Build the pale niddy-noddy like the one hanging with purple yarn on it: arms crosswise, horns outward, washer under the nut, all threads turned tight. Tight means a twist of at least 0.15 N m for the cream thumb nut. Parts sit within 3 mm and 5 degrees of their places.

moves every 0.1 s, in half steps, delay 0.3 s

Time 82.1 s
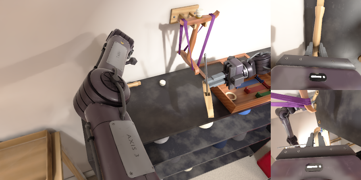C547 R561624369407528478530595495014e674576321 L471651390496599513532514406022e479568306

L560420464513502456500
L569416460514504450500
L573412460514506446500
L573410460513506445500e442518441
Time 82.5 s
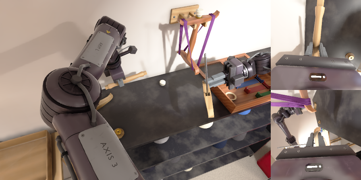C547 R561624369407528478530595495014e674576321 L480636385517597520534513407022e467560298

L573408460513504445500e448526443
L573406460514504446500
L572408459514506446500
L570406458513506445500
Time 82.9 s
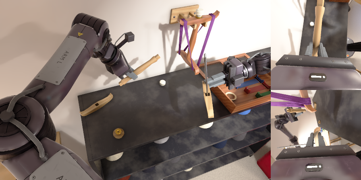C547 R561624369407528478530595495014e674577321 L495616377553580528535509407022e451561283

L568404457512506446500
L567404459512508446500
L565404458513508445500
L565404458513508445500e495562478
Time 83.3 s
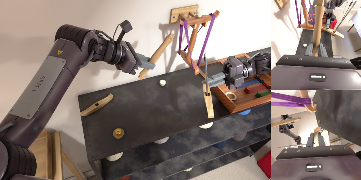C547 R561623369407528478530595495014e674577321 L511596369580550532535504406022e441571271

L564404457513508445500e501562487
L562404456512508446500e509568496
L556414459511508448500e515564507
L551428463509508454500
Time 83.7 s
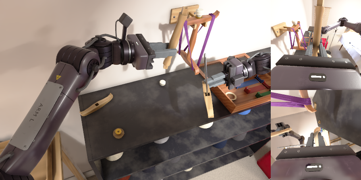C547 R561624369407528478530595495014e674577321 L525575360595512530531500405022e438584264

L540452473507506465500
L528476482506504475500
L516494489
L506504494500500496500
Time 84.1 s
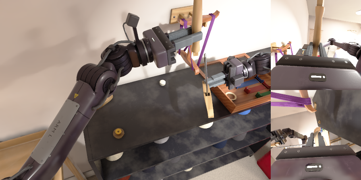C547 R561624369407528478530595495014e674577321 L537558352594476525525497403022e441596264

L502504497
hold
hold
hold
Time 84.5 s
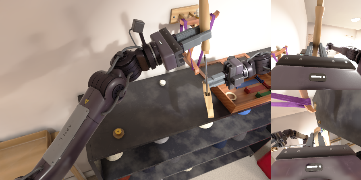C547 R561624369407528478530595495014e674577321 L540557351592468523523497403022e443602265

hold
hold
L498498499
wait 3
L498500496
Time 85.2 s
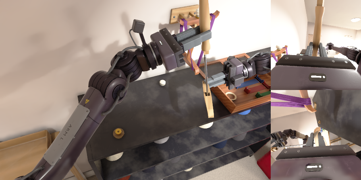C547 R561624369407528478530595495014e674577321 L540557351592468523523497403022e443602265

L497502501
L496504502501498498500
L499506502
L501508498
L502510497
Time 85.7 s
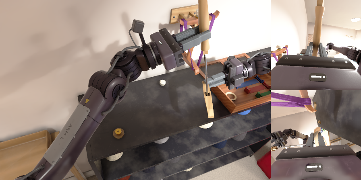C547 R561624369407528478530595495014e674577321 L540557352592468523524497403022e443602266

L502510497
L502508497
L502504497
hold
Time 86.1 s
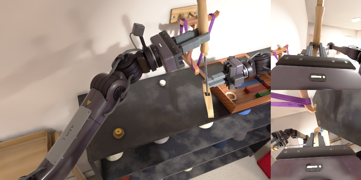C547 R561624369407528478530595495014e674577321 L541560353592468524524497403022e444603266

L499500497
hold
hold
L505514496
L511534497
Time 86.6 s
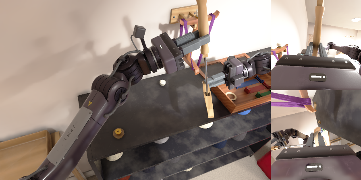C547 R561624369407528478530595495014e674577321 L541561353592468524524497403022e444603266

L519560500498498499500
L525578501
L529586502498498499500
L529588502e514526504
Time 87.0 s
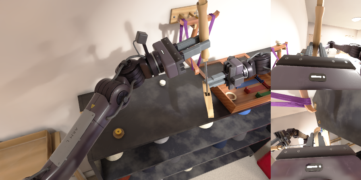C547 R561624369407528478530595495014e674577321 L543566353591468524525497403022e444605265

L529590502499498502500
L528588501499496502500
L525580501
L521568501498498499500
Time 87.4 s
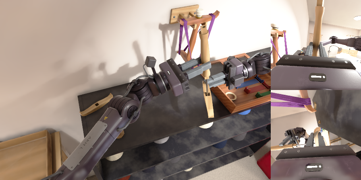C547 R561624369407528478530595495014e674577321 L549586354591468526526495404022e447611265

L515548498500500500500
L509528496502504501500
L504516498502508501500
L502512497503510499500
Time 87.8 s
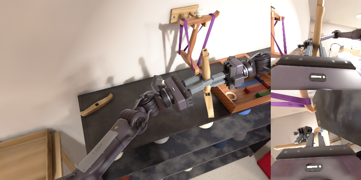C547 R561624369407528478530595495014e674577321 L555603355590468528528494404022e451617266

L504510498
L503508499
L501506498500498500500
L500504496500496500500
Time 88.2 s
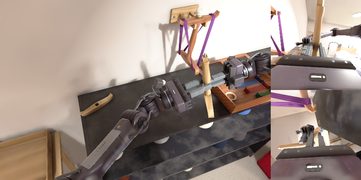C547 R561624369407528478530595495014e674577321 L556607355592467522522496403022e453618268

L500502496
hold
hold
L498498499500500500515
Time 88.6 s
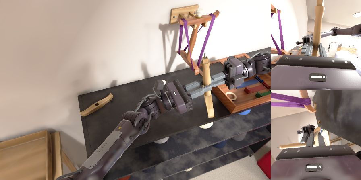C547 R561624369407528478530595495014e674577321 L557608355592468523523496403022e454619268

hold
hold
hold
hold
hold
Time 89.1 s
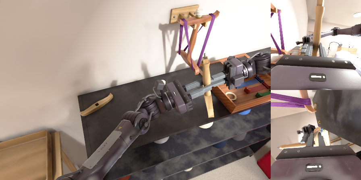C547 R561623369406528478530595495014e674577321 L557608355592468524524496403022e454619268

hold
hold
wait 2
L496500495
L490502494
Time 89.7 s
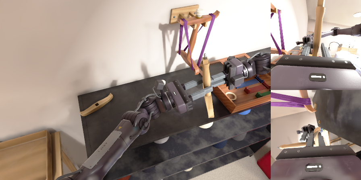C547 R561624369407528478530595495014e674577321 L557608355592468524524496403037e454619268

L477506491499500502500
L462512489498500503500
L447518491495500509504
L429524497490500520500e464456478
R499498497499500497500 L415528504486498531500e456434480
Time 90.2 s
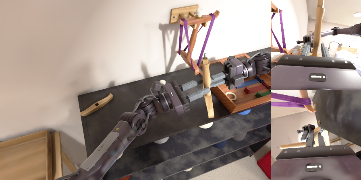C547 R561624369407528478530595495014e674577321 L554610355592469524524496403037e453619267

R502502497499498495500 L405534510481498542500
R504504498499498490500 L397536515477498549500
R507506497499496486500 L394536517475496553500
R508510495498494480500 L392538516475494553500
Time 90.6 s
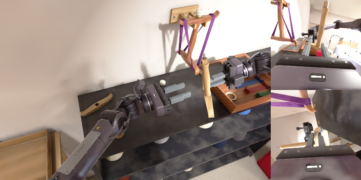C547 R561624369407529478531595495014e674576321 L537616355596488527526491404041e445610261

R509512496496494476500 L390538515475492553500
R511514497498494473500 L388536514475492553500
R514514499498494468500 L387536516474492554500
R515514498496494467500 L387536516474490554500
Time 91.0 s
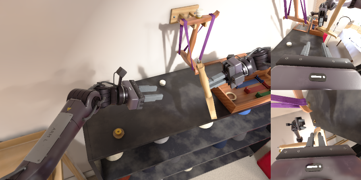C547 R562626369411539475541591495014e672574323 L516623359592525529533486407041e438593260

R515516498498494468500 L386536515477490554500e525432555
R515516498498494468500 L385534512478490555500
R516514496498494468500e457460528 L385532512478488555500
R515512498498496468500 L388534511479488553500
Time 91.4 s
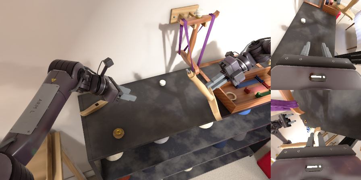C547 R566630369425559470563577496014e667569328 L488633363569568525548484413041e439578267

R515510498499496471500 L394534513480488551500
R513510498498496476500e462482524 L411534511485490544500
R510508499500498481500e466494521 L438536509489492533500
R509506496499498486500 L465532504494496522500
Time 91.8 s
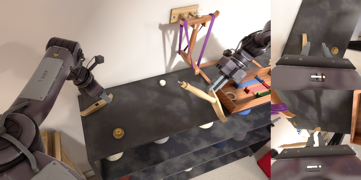C547 R569633369443575466580560498014e660561333 L462640366535592517560492420041e446567278

R506502494501498491500 L488526500
R503500495500498496500 L501516498
hold
hold
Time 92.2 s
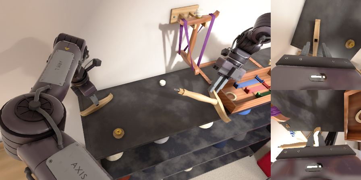C547 R571635369454582465587549499014e654558336 L450646369514598511565499424041e454565287

L502500497
hold
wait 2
L503500495
hold
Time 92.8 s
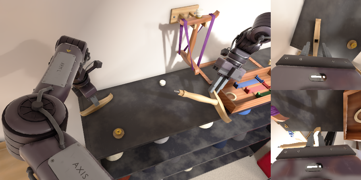C547 R571636369456583465588547500014e653557336 L450648369513598511565500424041e454566288

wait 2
L502504497
L504512498
L505522499
L507530500
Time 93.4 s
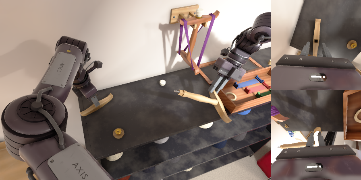C547 R571636369456583465588547500014e653557336 L450648369513598511565500424041e454566287

L507532500
L505528499
L504520498
L504512498
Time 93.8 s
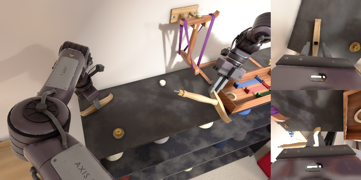C547 R571636369456583465588547500014e653557336 L451654369513599511565500424041e454569288

hold
hold
L500498496500500500460
hold
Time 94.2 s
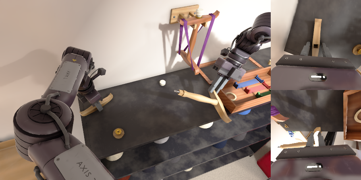C547 R571636369456583465588547500014e653557336 L452658370513598511565500424041e455571289

hold
hold
hold
hold
hold
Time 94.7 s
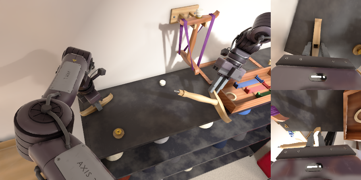C547 R571636369456583465588547500014e653557336 L452658370513599511565500424026e455571289

hold
L502492497
L502486497
L506476494
L512466491502502497500
L529454487503508488500
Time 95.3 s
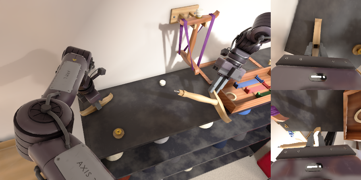C547 R571636369456583465588547500014e653557336 L452657370513598511565500424023e455571289

L548450483504512479500e491478485
L570448477506518471500e485486479
L585446472510522464500e479500473
L592444472511524460500e477506472
